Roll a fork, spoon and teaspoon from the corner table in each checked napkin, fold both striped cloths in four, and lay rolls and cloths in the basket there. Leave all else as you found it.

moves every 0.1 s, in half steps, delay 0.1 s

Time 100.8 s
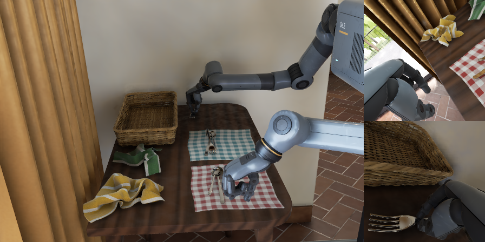C524 R509660637500600500432500573000t515539623i524554624m506545564r486542557e616617612 L531641442500600500600500501010t517472624i525435624m506456575r487460566e633584398

R507490491
R509492489
R509492487
R508494485
R507496487t507515494e506500503
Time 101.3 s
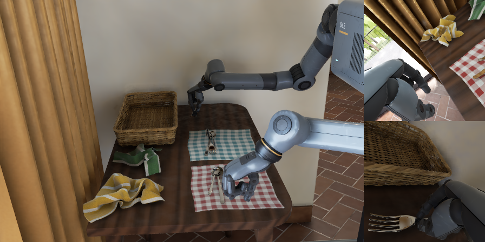C524 R511657634500600500432500573000t515539623i524554624m506545564r486542557e618618611 L531641442500600500600500501010t517472624i525435624m506456575r487460566e633584398

R503498494
hold
hold
R508486467500496500500 L499500494
R516472434502490500500 L498500486
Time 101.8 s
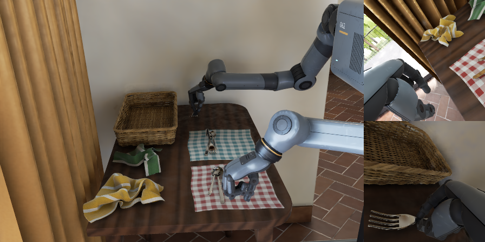C524 R512656630500600500431500572000t516539623i524554625m506545564r486542557e619619611 L530641442500600500600500501010t517472624i525435624m506456575r487460566e633584398

R519470419504488500500 L498500482
R517472420504488500500 L498500482
R515478422502490500500 L498500486
R513486422502490498500e503508488 L498500486
R511492420502490498500e498506486 L498500484
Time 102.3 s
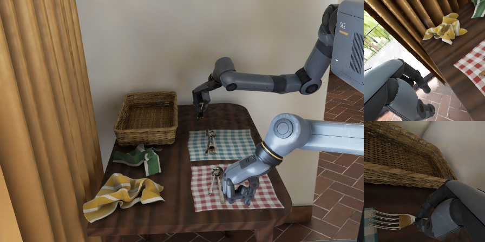C524 R517649608500600503423498564000t516539623i524554625m506545564r486542557e622621607 L530641438500600500600500501010t517472624i525435624m506456575r487460566e634582397

R509494418500492500500e495508478 L498500484
R508496416500494500500e493510473 L498500484
R506498417e489510471 L498500484
R505498419500496500500 L498498486
R504498417500494500500 L498498486
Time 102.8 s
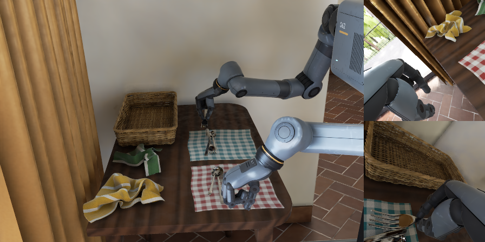C524 R519648585500600504420497560000t516539623i524554625m506545564r486542557e620624600 L529641433500600500600500501010t517472624i525435624m506456575r487460566e635580396

R504498417 L496500484
R504498415502496498500 L496500484
R502498415502494498500 L498500484
R502498415500494500500 L498500484
R502500415500496500500e476500467 L498500486
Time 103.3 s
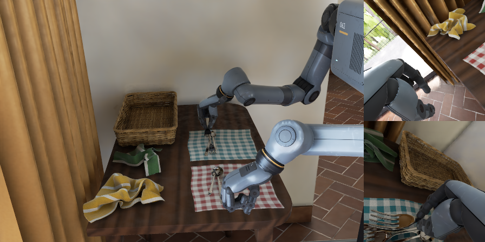C524 R520648562500600506417497556000t516539623i524554625m506545564r486542557e615625590 L528641429500600500600500501010t517472624i525435624m506456575r487460566e635578396

R502498415500496500500e465494478 L498500486
R500498417500494500500e462490482 L498500484
R500500415e457486481 L498500484
R502500415500496500500e457484477 L498500484
R502498417500494500500e464488466 L498498484
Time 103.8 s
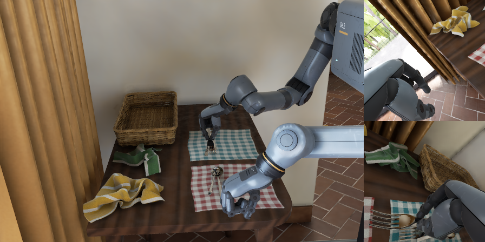C524 R520648541500600506415496553000t516539623i524554625m506545564r486542557e607623585 L528641425500600500600500501010t517472624i525435624m506456575r487460566e636577395

R502498417500494498500e472492453 L498498486
R504500415500496498500e477490444 L498500486
R504502413500498500500e479486440 L498500484
R503506409 L498500484
R505512403500498500500e472476437 L498500486
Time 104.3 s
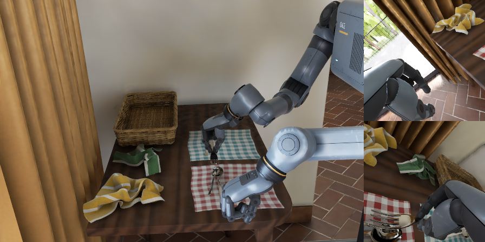C524 R521649515500600507414497550000t516539623i524554625m506545564r486542557e598619568 L527641421500600500600500501010t517472624i525435624m506456575r487460566e636574395

R505516403502498500500e458466449 L498500484
R502520417e455462461 L498500484
R503522437e464466470 L496500484
R502520462e478476480 L496498486
R500518482500500500500e487486489 L499498488500498502500
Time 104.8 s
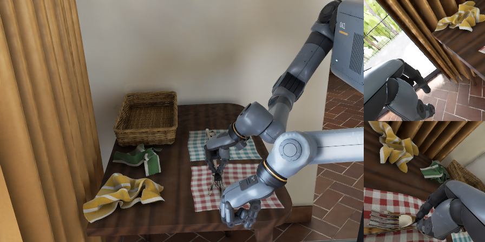C524 R522654495500600509413496549000t516539623i524554625m506545564r486542557e589611558 L527641417501600500600499501010t517472624i525435624m506456575r487460566e636573394

R501518490e491492495 L498498486
R501518492e494494497 L498500484500500500500
R501520494498500500500e494494499 L498500484
R500520496e494496501 L498500486
hold
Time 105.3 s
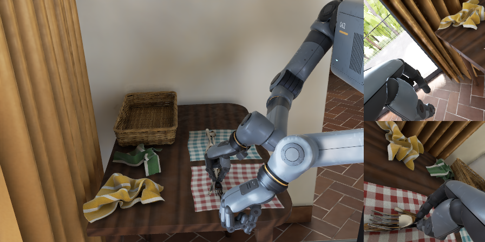C524 R522659493500600509413496550000t516539623i524554625m506545564r486542557e587609556 L526641413500600500600500501010t517472624i525435624m506456575r487460566e636572394

L500498498
hold
hold
R500500500t505512496i499488495
Rt502504499i500496499
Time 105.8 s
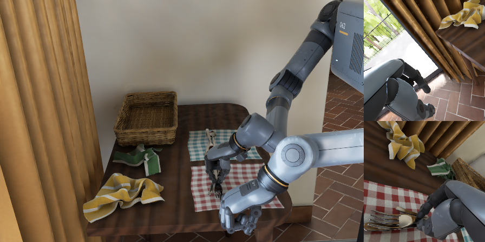C524 R522660493500600508413496550000t516539623i524554625m506545564r486542557e586608556 L526641412500600500600500501010t517472624i525435624m506456575r487460566e636571394

R500500500t500499500i500501500
Rt500499500i500501500
Rt500498500i500501500
Rt500498500i500502500
Rt500494500i500505500m500499502r500499502
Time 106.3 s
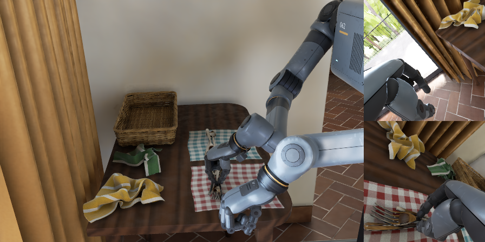C524 R521660493500600508413496550000t516536623i524557625m506545564r486542557e586608556 L526641412500600500600500501010t517472624i525435624m506456575r487460566e636571394

Rt501492500i501508500m500499505r500499505
Rt501494500m500500506r500499505
Rm500500506r500499506
Rm500500505r500499505
Rt500499500m500499504
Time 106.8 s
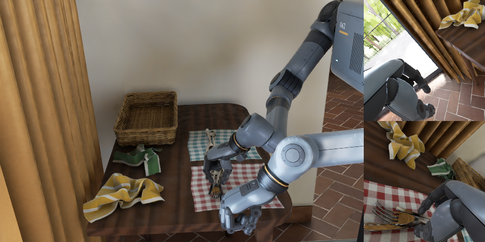C524 R522660493500600508413496550009t517529623i525565625m506544571r487541564e586608556 L526641412500600500600500501010t517472624i525435624m506456575r487460566e636572394

Rm500500503r500500502
Rm500500502
hold
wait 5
R500480500e489492505
R500462502e478484515
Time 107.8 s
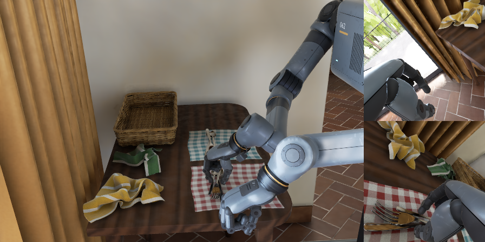C524 R522660493500600508413496550010t517528623i525565625m506544575r487540566e586608556 L526641412500600500600500501010t517472624i525435624m506456575r487460566e636572394

R499462506500492500500e479490527
R497468512496484498500e486500538
R493474529494478499500
R487478546494474499500
R485482558494472499500
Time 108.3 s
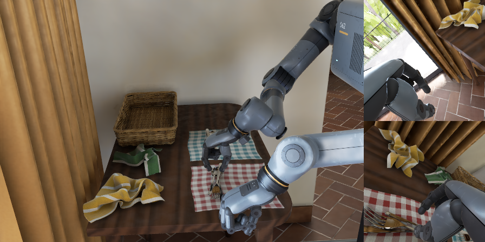C524 R520651497499600505407497538010t517528623i525565625m506544575r487540566e582607566 L526641412500600500600500502010t517472624i525435624m506456575r487460566e636571394

R486484566494470497500
R486490568494470499500
R488498568496472498500
R488500570498472498500
R488500574500472500500
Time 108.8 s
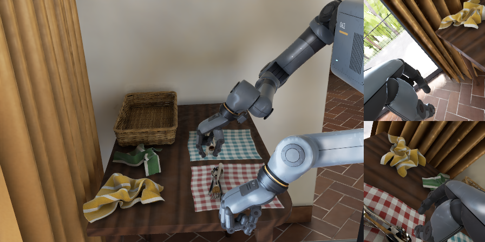C524 R517648515500600500401500511010t517528623i525565625m506544575r487540566e584608590 L526641412500600500600500501010t517472624i525435624m506456575r487460566e636571394

R489500580500472500500
R491500580500472500500
R496498551500482500500
hold
hold
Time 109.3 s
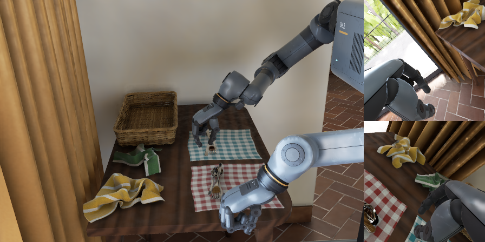C524 R514648532500600500401500489010t517528623i525565625m506544575r487540566e590604610 L526641413500600500600500501010t517472624i525435624m506456575r487460566e636571394

hold
hold
hold
Rt500499501i500502501m500500501
R500500500t500490502i501512502m500501511r500499505
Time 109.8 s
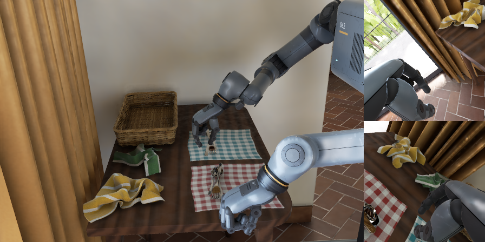C524 R514648532500600500401500489010t517528623i525565625m506544575r487540566e590604610 L526641412500600500600500501010t517472624i525435624m506456575r487460566e636571394

Rt500476502i502525502m500512532r500502526
Rt501469499i503534498m500540545r498529550
Rt500470497m500559535r496557547
Rt500481496i502516496m500549515r495556525
Rm500522501r497538503
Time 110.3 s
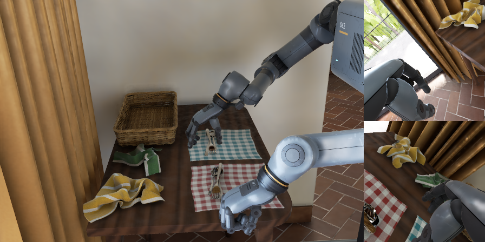C524 R514648532500600500401500489094t517491623i529603624m506598626r484589623e590604610 L526641412500600500600500501010t517472624i525435624m506456575r487460566e636571394

Rm500509499r498517498
Rr499508499
Rm500503500
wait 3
Lt500502500i500497501m500500502
Lt500512502i501486503m500499515r500501508
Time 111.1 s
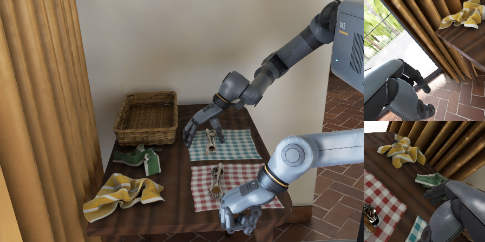C524 R514648532500600500401500489096t517487622i529606623m506607625r482607621e590604610 L526641412500600500600500501010t517472624i525435624m506456575r487460566e636571394

Lt500527501i503471502m500481538r500498529
Lt500532499i503467499m500450545r498470551
Lt500528496m500442530r496442544
Li501487496m500464511r495441522
Li501494498m500482500r497462502
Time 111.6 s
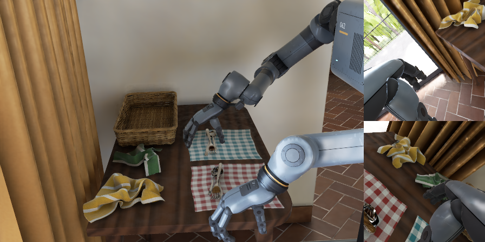C524 R514648532500600500401500489096t517487622i529606623m506607625r482607621e590604610 L526641412500600500600500501094t517510623i529397624m506401625r484410623e636571394

Lm500492499r498483498
hold
hold
Lm500499500
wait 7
R495500491500498500500t500509502i499493502m500497500r500498500 L489500527500502500500t500491502i499508502m500503500r500503500
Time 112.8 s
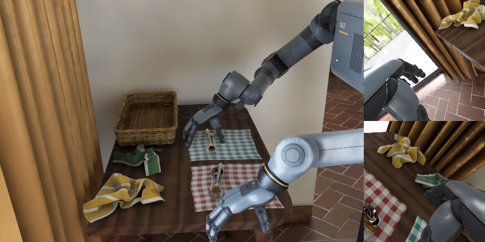C524 R514648532500600500401500489096t517487622i529606623m506607625r482607621e590604610 L526641412500600500600500501096t517512622i529394623m506393624r482393621e636571394

R492502481500496500500t500515502i499487501m500492500r501492500 L478502555500506500500t500485502i499513502m500509500r501508500
R490504479500494500500t500517501i499485501m500488500r501489500 L475502563500508500500t500483501i499515501m500513500r501511500
R490504481500494500500t500513500i499489500m500488500r501489500 L477502559500508500500t500487500i499511500m500513500r501511500
R490502481500494500500t500511500i499489500m500488500r501489500 L479502559500506500500t500489500i499510499m500512500r501511500
R492502481500494500500t500513500i499489500m500488500r501489500 L480504557500506500500t500487500i499511500m500512500r501511500
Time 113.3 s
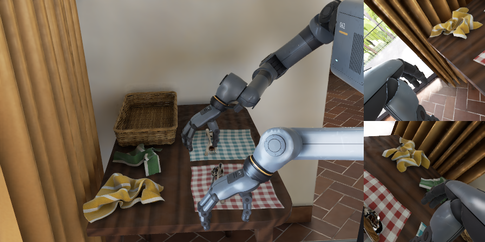C524 R512649527500600500401500484064t517508624i527587625m506591625r483592621e587604606 L520642428500600500600500496064t517492624i527413625m506410624r483408621e629580397

R492504483500494500500t500509500i499489500m500488500r501489500 L480504555500508500500t500491500i499512500m500512500r501511500
R492506485500496500500i499489500m500488500r501489500 L482506552500508500500i499511500m500512500r501512500
R492506487498496500500t500502500i500495500m500489500r501488500 L484508552500506500500t500498500i500505500m500510500r501512500
R494506487498494500500t500502500i500496500m500495500r500495500 L484508550500506502500t500498500i500503500m500505500r500505500
R497506488500494500500t500503500m500496500r500495499 L485508548500508502500t500497500m500503500r500504500
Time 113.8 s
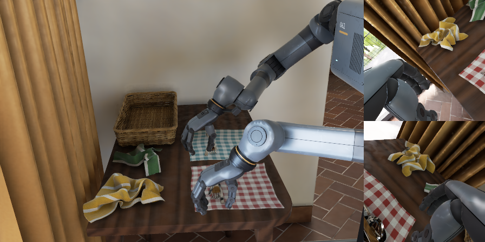C524 R510650523500600500402500480040t517517624i526574625m506575625r485576621e585604603 L515644441500600500599500490040t517483624i526426625m506426624r485425621e622587401

R497508490500494500500t500503500 L485508546500508500500t500497500
R497510492t500501500i500498500m500499500r500498500 L487510544500506500500i500502500
R497510492500496502500t500506499i500496499m500498499 L489512542500506500500t501493499i500505499m500503500
R499510494t500502500i500501500m500499500 L491512541500508500500t500498500i500501500m500501500
R499512494500498500500i500502500m500501500 L492512539500508500500t500501500i500498500m500499500
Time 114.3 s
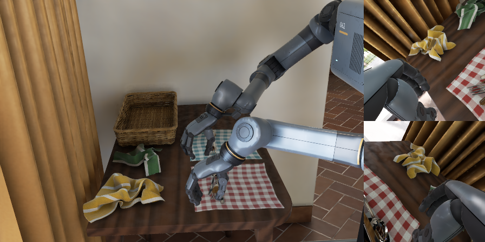C524 R509653520500600500403500475031t517523623i526570625m506571624r485573621e584604601 L512647454500600500598500482030t517476623i526430624m506429624r485427621e614593407

R499514494m500501500 L492514539500506502500t499502500
R500516496500498500500t500499500 L494518537500506500500m500499500
R500520496500498500500 L494526535e484512516
R500520496500498500500 L496536533500504500500
R500522498500498500500 L496546531500504502500
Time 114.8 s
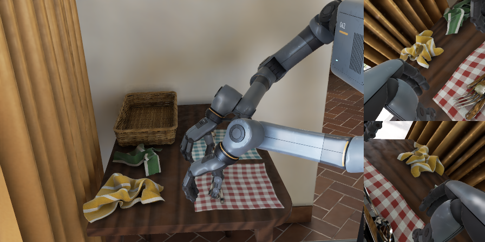C524 R509657519500600500404500474034t517521623i526572625m506572624r485573621e584605600 L510652463500600500598499478034t516478623i526428625m506428624r485427621e611597411

R500520500500498500500 L497546527500504502500
R500512500 L500530516
hold
hold
hold
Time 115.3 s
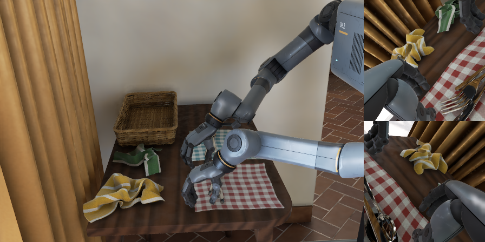C524 R509660519500600500404500473035t517521623i526572625m506572624r485573621e585606599 L509660468500600500597500476034t516478623i526428625m506428624r485427621e609601415

L500500500
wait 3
R502504500 L500504500
R502508500 L502508500
R502512500 L502510500
R502512500 L502510502
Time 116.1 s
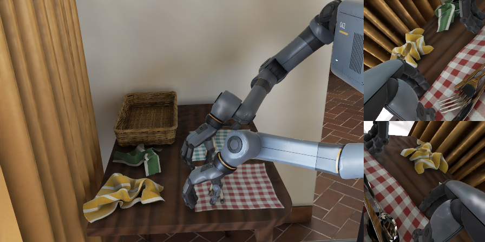C524 R509662519500600500404500473035t517521623i526572625m506572624r485573621e586607599 L509661467500600500597500476034t516478623i526428625m506428624r485427621e609602415

R502510500 L502512502
R502510500 L502510500
L500506500
R500502500
hold
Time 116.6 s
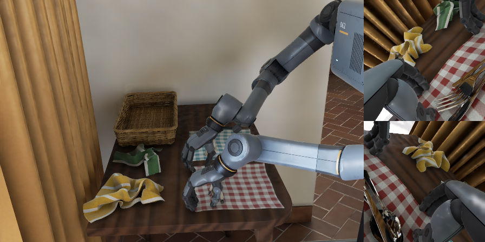C524 R509664519500600500404500473035t517521623i526572625m506572624r485573621e586607598 L510663468500600500597500476034t516478623i526428625m506428624r485427621e610603416

Lt501500501
Li500501500
R500504500
R500506500
Re496496502
Lt501501500i500499500
hold
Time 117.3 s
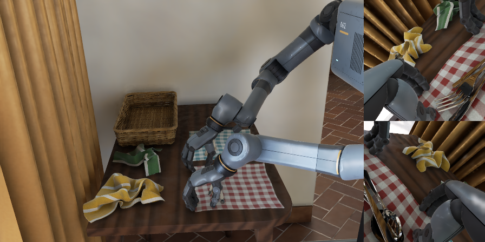C524 R509664518500600500404500473035t517521623i526572625m506572624r485573621e586607598 L510663468500600500597500476033t516478624i526428624m506428624r485427621e609602416

hold
R502506502t500505500i500495500m500496500r500495500 L504506500t501495500i500504500m500505500r501506500
R504506502 L506506497
R504506504i500495500m500496500r500495500 L506506497t501495500i500504500m500505500r501506500
R504506504t501504500i499495500m500496500r500495500 L506506499t500495500i500504500m500505500r501506500
R504506504t500504500i500495500m500496500r500495500 L506506499t500496500i500504500m500505500r501506500
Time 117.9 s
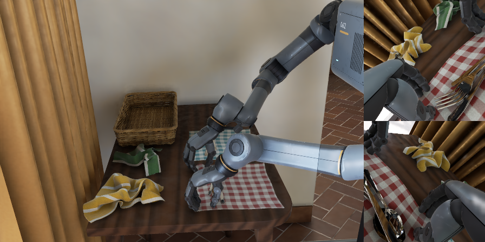C524 R510664519500600500404500473026t517525623i525568625m506568624r486567621e586607599 L511663467500600500597500476025t517474624i525432625m506433624r486434621e611602415

R506508503i499494500m500496500r500495500 L506506497t500496500i500505500m500505500r501506500
R506508503t500504500i499494500m500496500r500494500 L506506497t501495500i500505500m500505500r501506500
R506508503t500504500i499494500m500496500r500494500 L506506497t500495500i500505500m500505500r501506500
R506508503t500504500i499494499m500496500r501494500 L506506497t500495500i500505500m500505500r501506499
R506508503t500504500i499494499m500496500r501494500 L506506497t500495500i500505500m500505500r501506499
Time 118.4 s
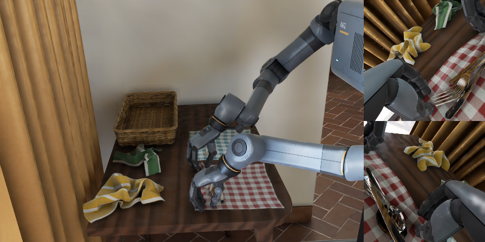C524 R512664519500600500404499473013t517531623i525559625m506561624r486558621e587607600 L512663467500600500597500476010t516467624i525439625m506441625r487444621e612602415

R506508503t500504500i499495500m500496500r501494500 L506506497t500495500i500505500m500505500r501506500
R504506504t500503500i500496500m500496500r501494500 L506506497t500495500i500505500m500505500
R502506502t500503500i500495500m500496500r501494499 Lt500495500i499505500m500505500r500504500
Rt500504500i499495499m500495500 Lt500495500i499506500m500505500
Ri500495499m500495500 Lt500494500i499506499m500505500
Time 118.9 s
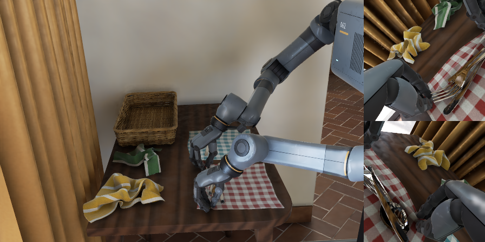C524 R513664520500600500404500473001t517536623i524553625m506556624r487550621e588608601 L514663467499600500597501476000t516462624i524446625m506448625r487451621e613602414

Rt500504500m500495500r500499500 Lt501493500
Rt500499500i500499500m500495500 Lt501490497i500506498m500503498
Rt500504499i500496499m500499499 Lt502481493i499511496m500506497
R500508502t501513496i499491497m500497498 Lt503475489i499514494m500507496
Rt502520493i499487495m500496497 Lt503477490
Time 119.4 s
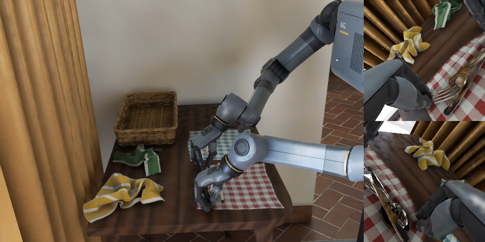C524 R513664519500600500404500473000t517537624i524552625m506551625r487547621e588608601 L514663467499600500597501476000t516458624i524449625m506452625r487452621e613602414

Rt503522492i499486494m500494497 Li499514494
hold
hold
hold
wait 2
L498496498500500496500
